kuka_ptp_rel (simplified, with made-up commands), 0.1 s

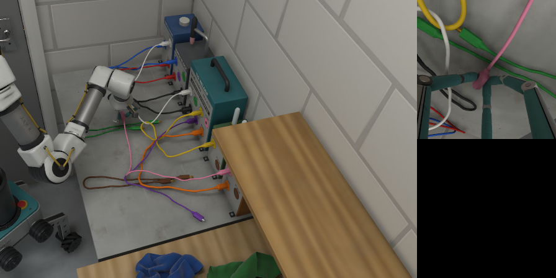R joints -3 32 -6 118 44 -89 -119, 465 -288 42, 24 28 -93, -76 65 0, 8, tips 0 -23 197, 4 2 200, -3 2 199. Torso joints 482. Base. Camera -438 -1157 1372, 59 30 -75, 58 -81 13

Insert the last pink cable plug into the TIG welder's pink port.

PTP_REL {A1 -0.80, A2 -0.13, A3 1.00, A4 1.78, A5 -0.79, A6 -0.74, A7 2.35}
GRIP(51.2)
